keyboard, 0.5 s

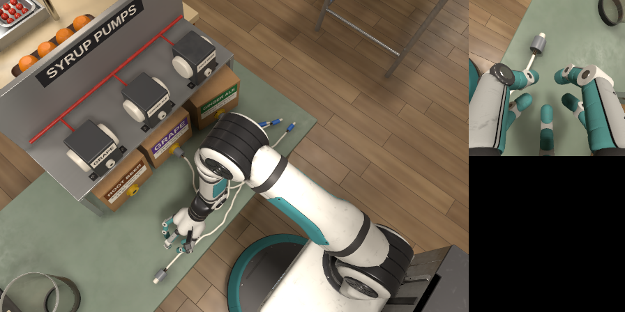R -139 1191 185, -47 78 -40, -47 16 87, 43, tips 0 -30 147, 28 -9 147, 17 24 146, -17 23 146, -28 -9 146. Base. Camera 1321, 4 93 38, 100 -4 0

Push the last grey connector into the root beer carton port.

> a15 f39 s39 q7 l2
